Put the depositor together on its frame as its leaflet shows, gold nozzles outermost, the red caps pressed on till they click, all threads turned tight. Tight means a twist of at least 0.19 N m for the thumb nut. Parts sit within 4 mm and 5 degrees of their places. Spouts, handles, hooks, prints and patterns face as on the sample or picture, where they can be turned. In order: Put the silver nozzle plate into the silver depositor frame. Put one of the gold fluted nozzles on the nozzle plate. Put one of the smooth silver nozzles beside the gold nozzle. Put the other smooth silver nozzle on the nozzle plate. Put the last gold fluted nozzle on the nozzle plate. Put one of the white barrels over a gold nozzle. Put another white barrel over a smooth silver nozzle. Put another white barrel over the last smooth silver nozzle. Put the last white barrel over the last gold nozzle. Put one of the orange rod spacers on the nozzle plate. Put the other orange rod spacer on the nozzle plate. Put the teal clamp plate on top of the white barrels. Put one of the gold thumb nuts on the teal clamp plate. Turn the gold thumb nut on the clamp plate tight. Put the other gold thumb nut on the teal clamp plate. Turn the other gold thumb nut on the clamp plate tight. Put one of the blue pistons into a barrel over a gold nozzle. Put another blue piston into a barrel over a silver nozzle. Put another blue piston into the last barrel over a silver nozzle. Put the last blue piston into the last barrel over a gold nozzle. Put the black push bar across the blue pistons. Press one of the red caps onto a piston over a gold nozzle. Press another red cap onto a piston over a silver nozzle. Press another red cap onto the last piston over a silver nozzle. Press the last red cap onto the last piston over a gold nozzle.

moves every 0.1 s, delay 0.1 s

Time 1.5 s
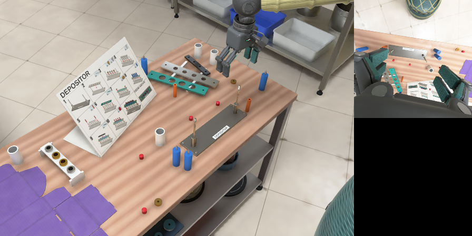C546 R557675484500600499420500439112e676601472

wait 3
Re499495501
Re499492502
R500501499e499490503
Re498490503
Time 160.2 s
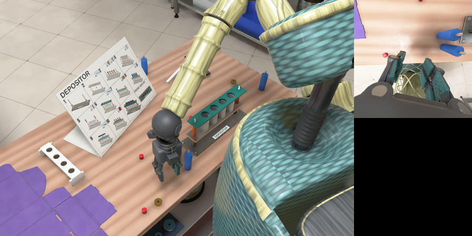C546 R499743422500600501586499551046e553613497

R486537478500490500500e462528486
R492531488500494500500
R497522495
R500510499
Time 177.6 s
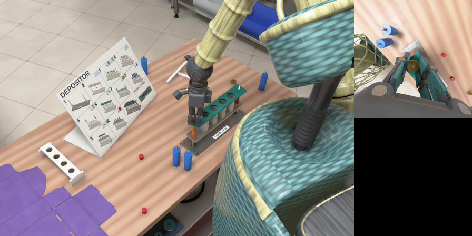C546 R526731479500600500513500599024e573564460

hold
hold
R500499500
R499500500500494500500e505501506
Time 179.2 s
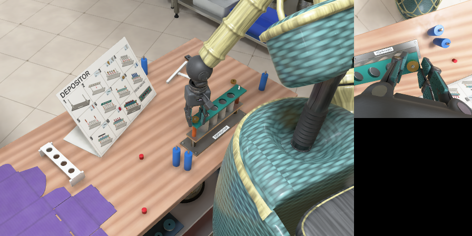C546 R526731479500600500410500456036e605584498

R500500499500445500500e519524523
R500500499501445500500e517524521
R500500500501446500500
R500500500500447499500e513520516
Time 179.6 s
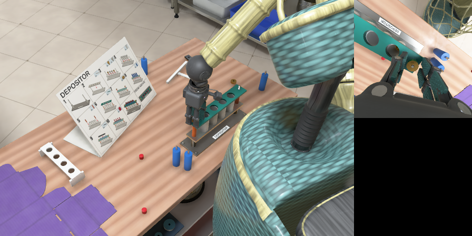C546 R526731479500600500472500404036e613593507

R499501499500448499500
R499500500500447500500e511520514
R500500500500447500500e511520514
R500500500500448500500e510518512
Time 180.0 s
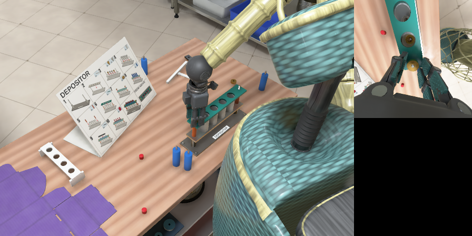C546 R526731479500600500548500413036e618602514

R500500500500447499500e508517510
R500500500500447499500
R500500499500447500500e507515508
R500500499500447500500e507515508
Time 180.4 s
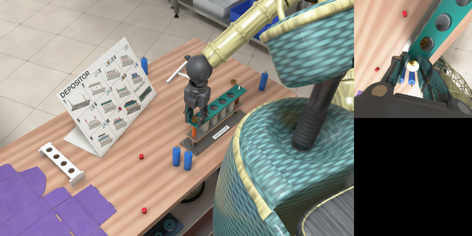C546 R526731479500600500596500473036e621609517

R500500500500447500500e506515507
R499500500500448500500e505514507
R499500500501448500500e505513506
R500500500501449500500
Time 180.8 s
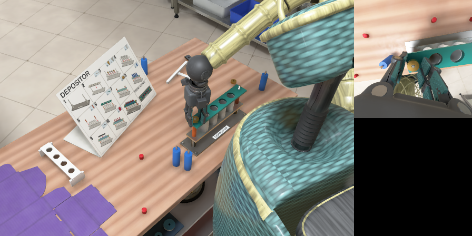C546 R526731479500600500587500550036e624615520

R500500499500457499500e504510505
R500500499500477499500
R500501500500493500500
hold
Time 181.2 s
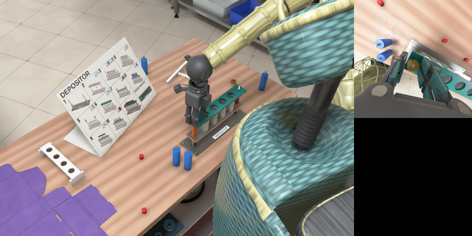C546 R526731479500600500552500585036e625618522

R500499499500500500464
hold
R499500500
hold
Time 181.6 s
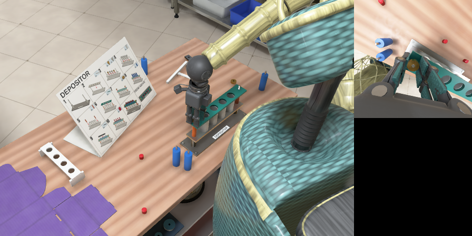C546 R526731479500600500552500586025e625617522

R499500500500508500500
R499500500500528500500
R499500500500544501500e495491495
R499500500500551501500
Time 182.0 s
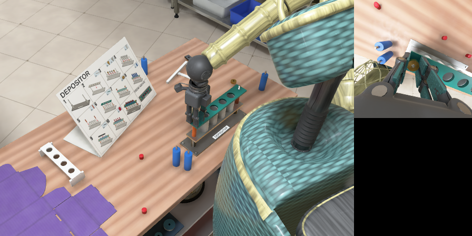C546 R526731479500600500573500568024e623615520

R500500500500553501500e496488494
R500500500500553501500e496489494
R500500500500553501500
R500500500500553501500e494486492
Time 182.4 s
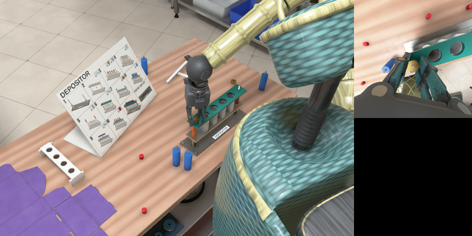C546 R526731479500600500600500497024e621609517

R500500500500553501500e494487492
R500500500500553501500e494487492
R500500500500553501500
R500500500500553500500e491483489
